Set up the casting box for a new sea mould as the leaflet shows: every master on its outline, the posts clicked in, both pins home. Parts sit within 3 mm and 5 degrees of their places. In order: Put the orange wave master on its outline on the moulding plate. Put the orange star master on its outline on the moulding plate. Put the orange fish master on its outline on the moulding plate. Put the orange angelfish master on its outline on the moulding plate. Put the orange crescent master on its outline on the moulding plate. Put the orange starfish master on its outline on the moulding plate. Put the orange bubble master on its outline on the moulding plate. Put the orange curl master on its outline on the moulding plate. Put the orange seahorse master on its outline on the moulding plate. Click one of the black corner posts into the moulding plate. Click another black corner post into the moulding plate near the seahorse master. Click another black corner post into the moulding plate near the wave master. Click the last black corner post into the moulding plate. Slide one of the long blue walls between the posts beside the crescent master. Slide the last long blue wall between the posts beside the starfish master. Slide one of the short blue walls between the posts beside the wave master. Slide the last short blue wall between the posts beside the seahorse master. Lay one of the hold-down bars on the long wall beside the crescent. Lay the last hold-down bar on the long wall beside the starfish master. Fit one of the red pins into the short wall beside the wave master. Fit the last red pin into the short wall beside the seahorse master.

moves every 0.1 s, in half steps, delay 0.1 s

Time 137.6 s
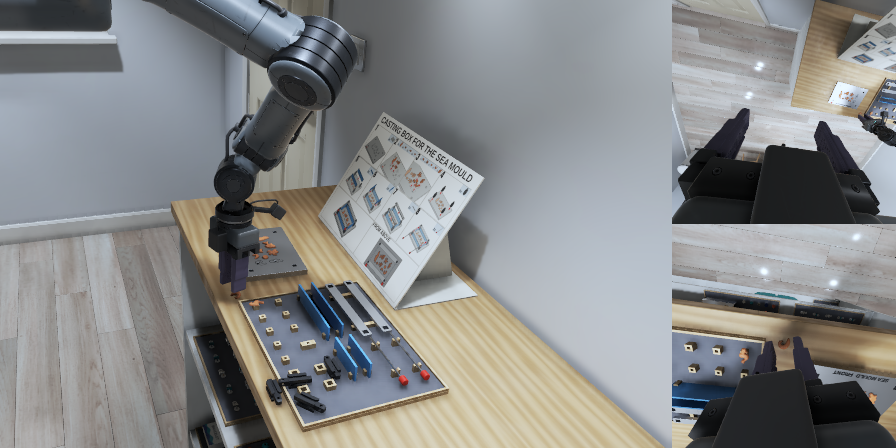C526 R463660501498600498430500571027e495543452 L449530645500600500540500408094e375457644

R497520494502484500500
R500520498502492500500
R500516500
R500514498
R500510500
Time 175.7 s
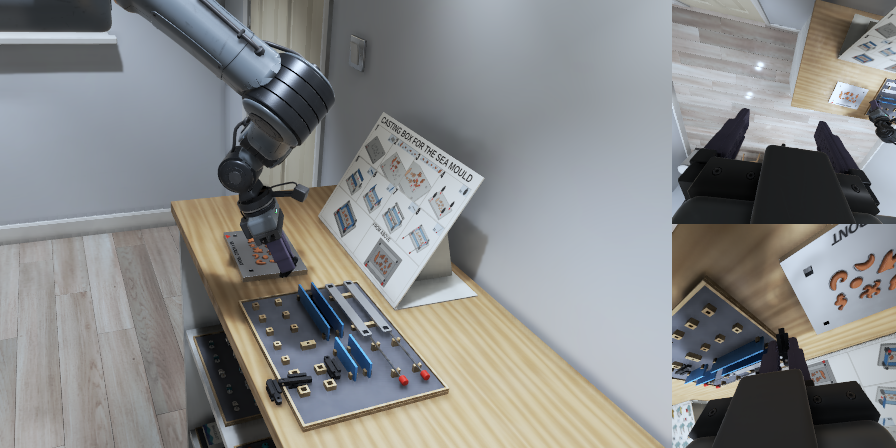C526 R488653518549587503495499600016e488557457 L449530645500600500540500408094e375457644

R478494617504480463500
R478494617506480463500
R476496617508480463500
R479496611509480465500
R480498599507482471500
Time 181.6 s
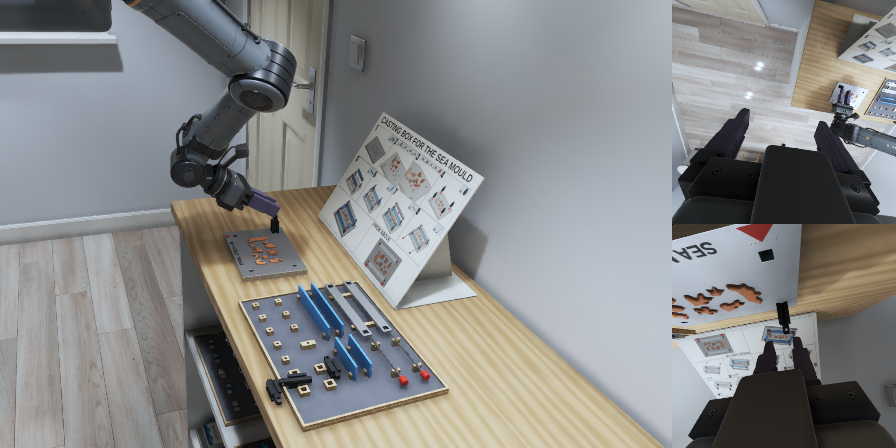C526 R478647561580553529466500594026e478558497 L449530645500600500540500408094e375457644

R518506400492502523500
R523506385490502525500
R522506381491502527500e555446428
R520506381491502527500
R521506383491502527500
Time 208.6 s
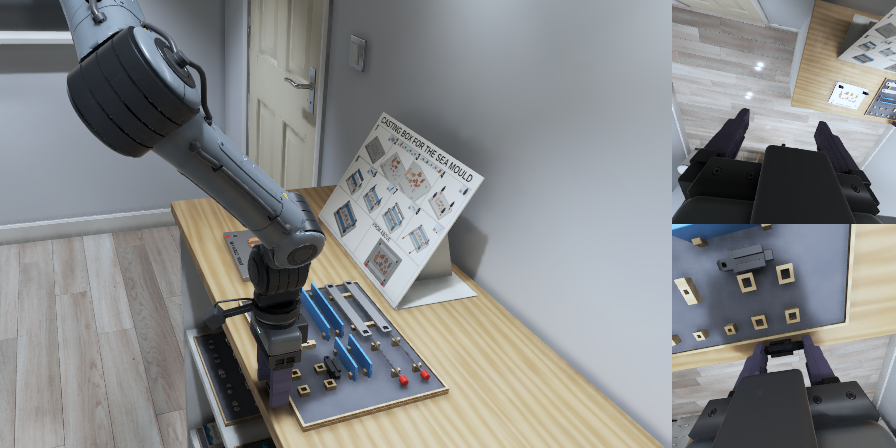C526 R488661435500600500540500408052e456538393 L449530645500600500540500408094e375456644

R510470523500488500500
R517478549500478500500
R520488580500460500500e523536530
R520498602500446500500
R510500616500436500500
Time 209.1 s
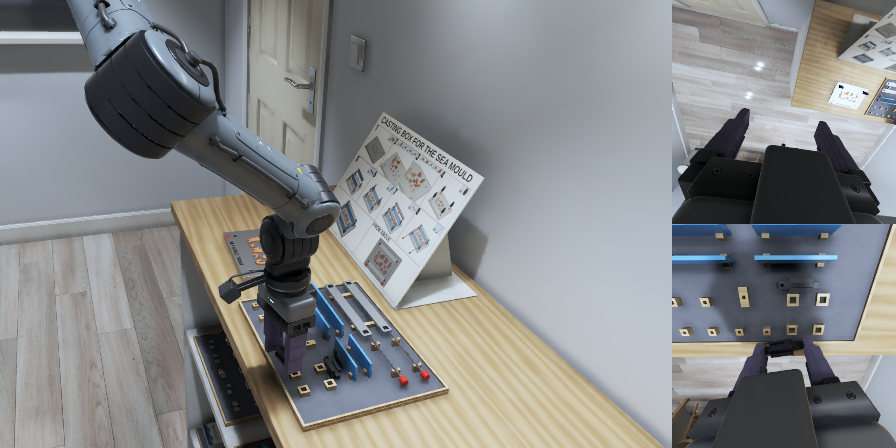C526 R493656451500600500565500424052e461544399 L449530645500600500540500408094e375457644

R492500617500430500500
R475500613500430500500
R465502608500430500500
R456502605500428500500
R452502603500430500500
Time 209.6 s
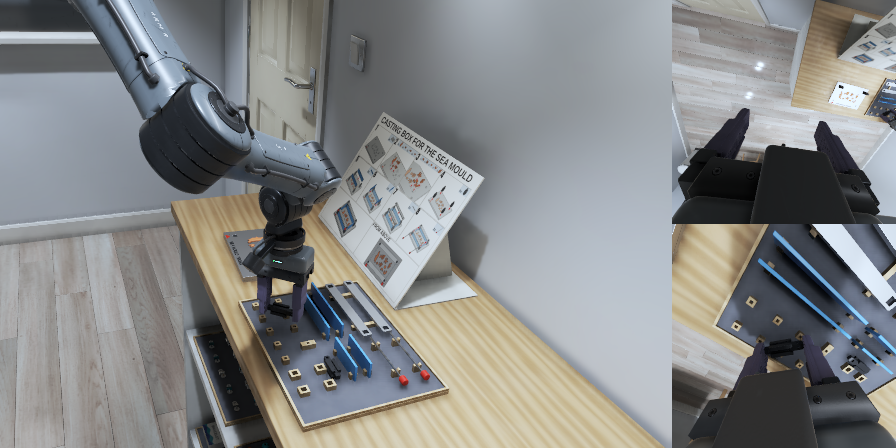C526 R487657480500600500597500475052e466556412 L449530645500600500540500408094e375457644

R456504601500432500500
R461508594500436500500
R472510577500448500500
R482512558500462500500
R491512533500478500500
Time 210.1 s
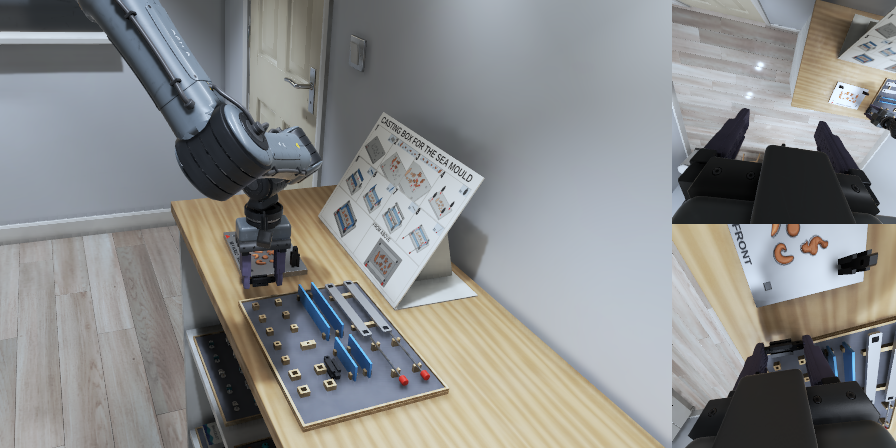C526 R476659506500600500593500536052e471568434 L449530645500600500540500408094e375457644

R497512514500490500500
R500510504
R500508502
R498506500
R500504498
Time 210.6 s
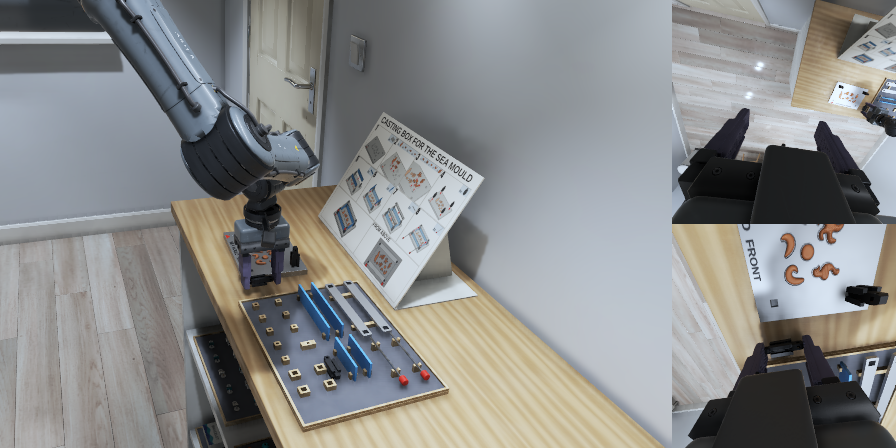C526 R476661508500600500592500540052e471569437 L449530645500600500540500408094e375457644

hold
R500502500
hold
R500500500
hold
R500504500
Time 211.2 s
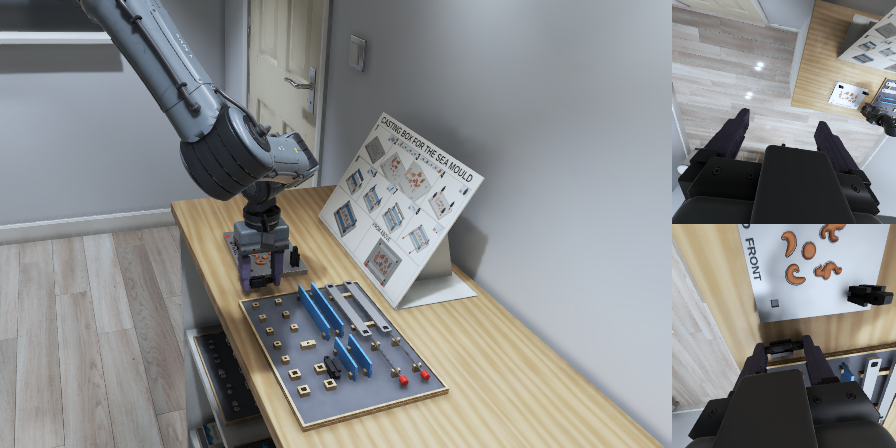C526 R476662508500600500592500540052e471569436 L449530645500600500540500408094e375457644

R500508500
R498510500
R500510500e504498504
R500510500
R502508500
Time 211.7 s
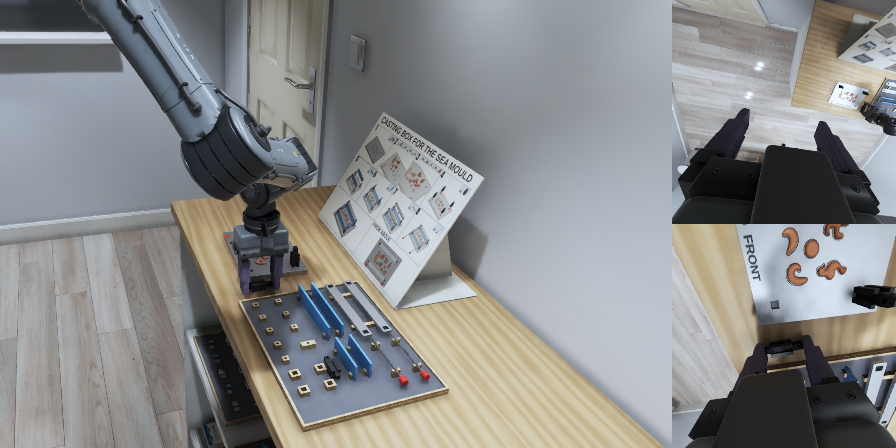C526 R476664508500600500592500540052e471569437 L449530645500600500540500408094e375457644

hold
hold
hold
R500500500500500500511
hold
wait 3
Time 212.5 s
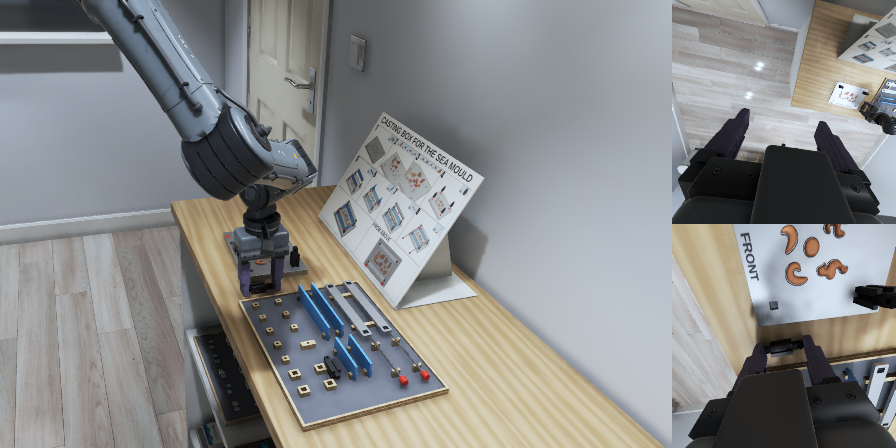C526 R476665508500600500592500540061e471569437 L449530645500600500540500408094e375457644

hold
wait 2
R500490500
R500482500
R500472500
R500466500500498500500
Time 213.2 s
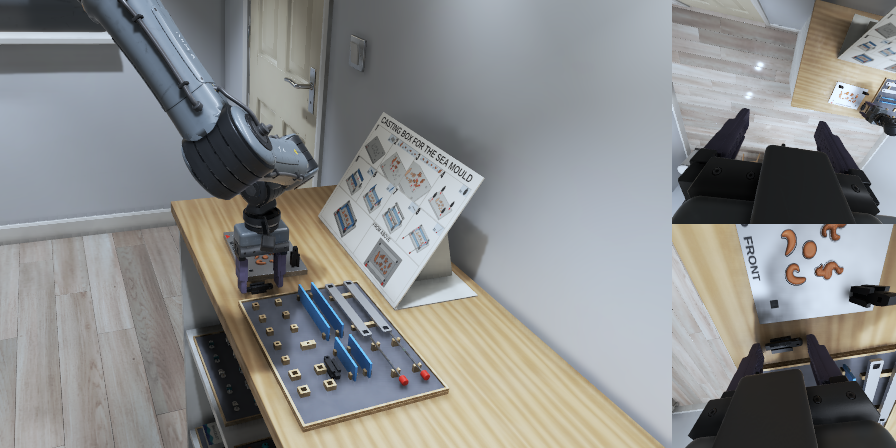C526 R475661508500600500592500540063e472568436 L449530645500600500540500408094e375457644

R500468500502492502500
R500476502506482503500
R500488504511468507500
R501498506515454511500
R501500506518442516500
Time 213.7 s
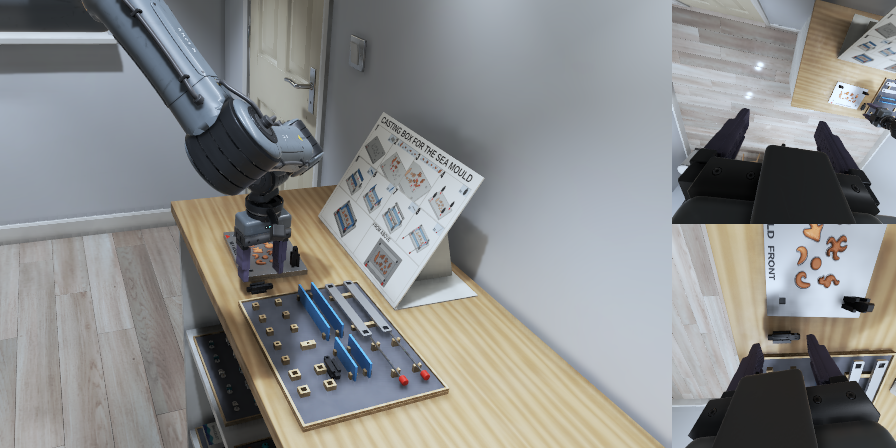C526 R476656509494600507579500561063e474565433 L449530645500600500540500408094e375457644

R498498504518436518500
R498498504516434520500
R496498502512432523500
R498498504511432525500
R498498500507432527500e545478570
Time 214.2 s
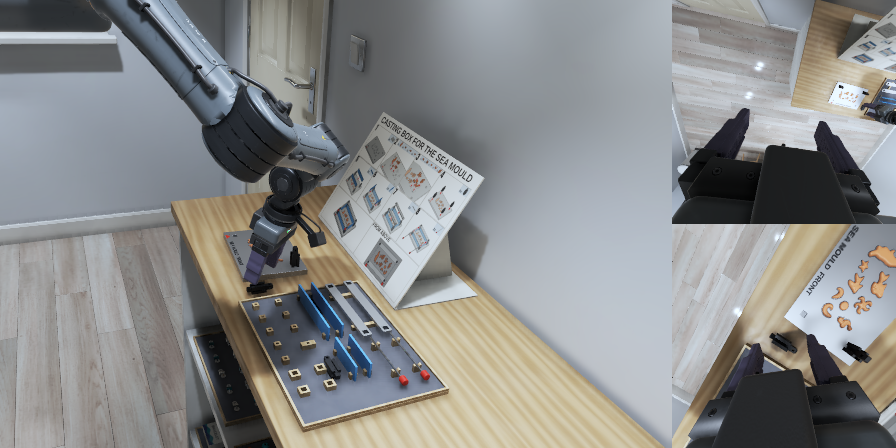C526 R475656509471595510533500594063e478562436 L449530645500600500540500408094e375457644

R498496498503434528500e557462591
R502494496500436524500e553458603
R501496494496442522500e537462609
R501498492494450519500e522470604
R504498496495464513500e508480576
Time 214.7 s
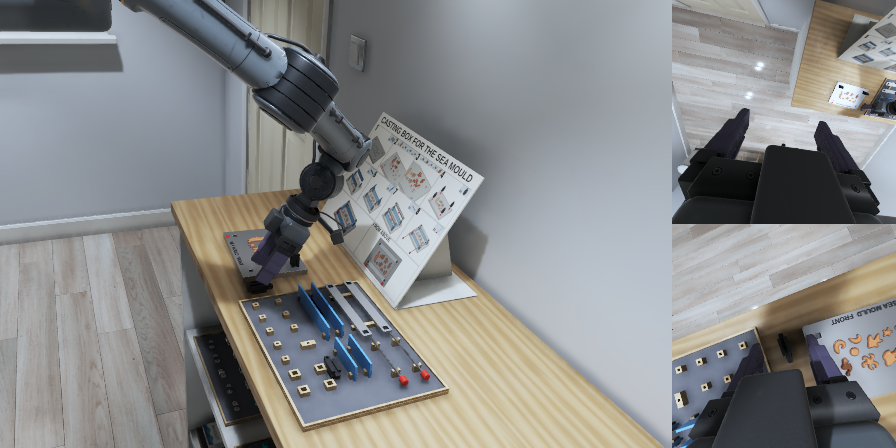C526 R475655508448584483469500595063e491552466 L449530645500600500540500408094e375457644

R504498498497480506500
R500502498498490502500e503492526
R500506500
R500506500
R500506498e503496508
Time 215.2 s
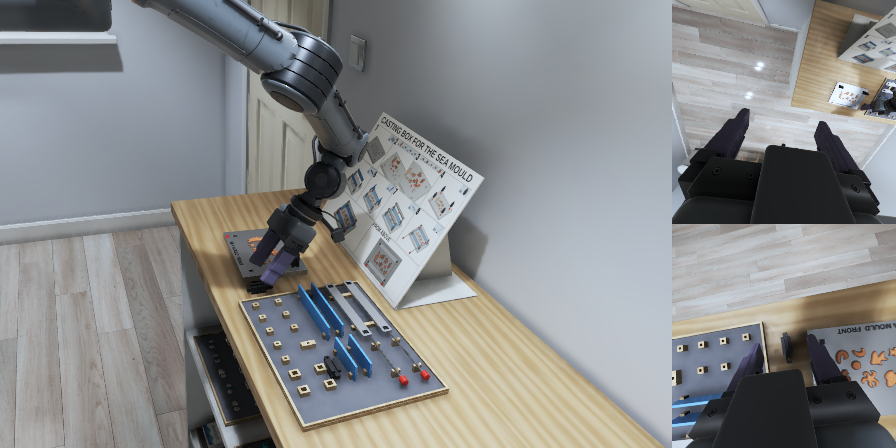C526 R475656508448582477460500592063e492550473 L449530645500600500540500408094e375457644

R500504500
hold
hold
hold
R500500500500500500464
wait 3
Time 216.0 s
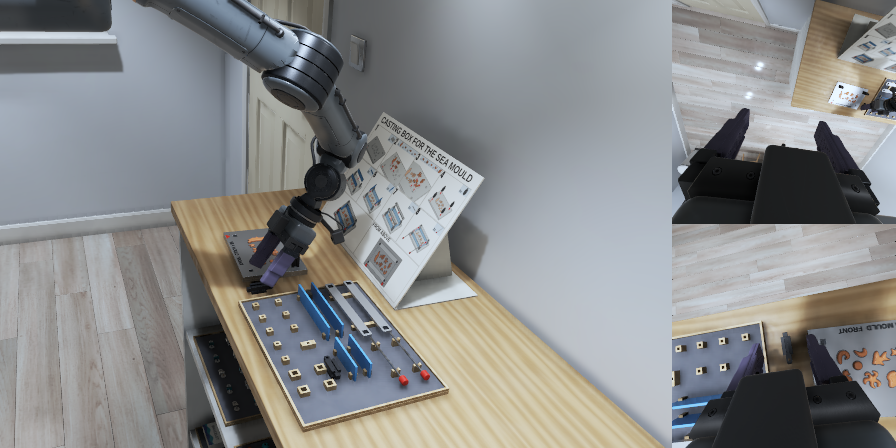C526 R475656508448582477460500592055e492549474 L449530645500600500540500408094e375457644

hold
hold
hold
hold
R500508500
R500520502e496502522
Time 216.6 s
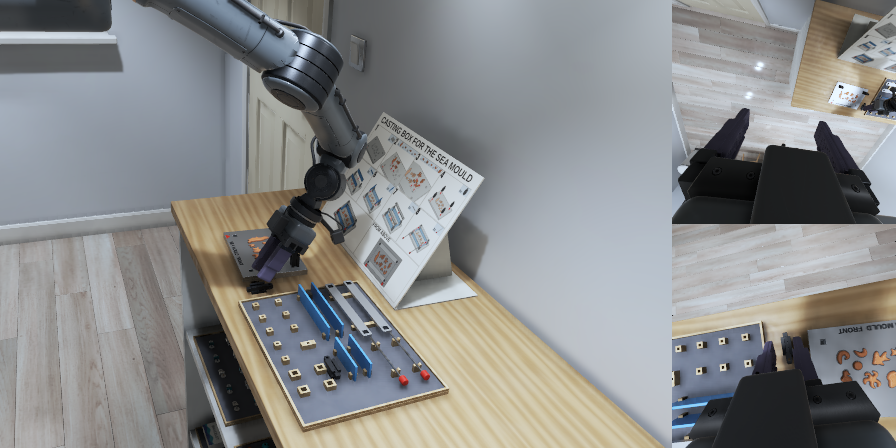C526 R475656508448582477460500592027e492550474 L449530645500600500540500408094e375457644

R498526504500500502500e493502529
R500524504
R500522500
R500518500
R500512500
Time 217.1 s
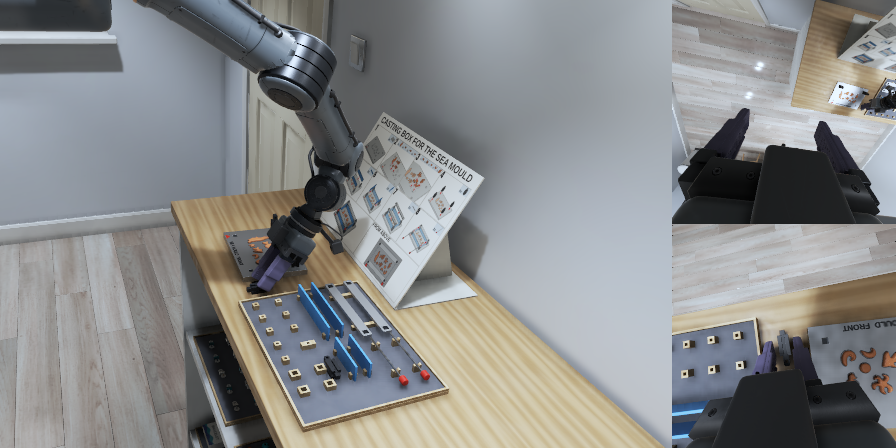C526 R475663508447582477460500592027e489552480 L449530645500600500540500408094e375456644

hold
hold
hold
R502500502500500500473
hold
R500500500
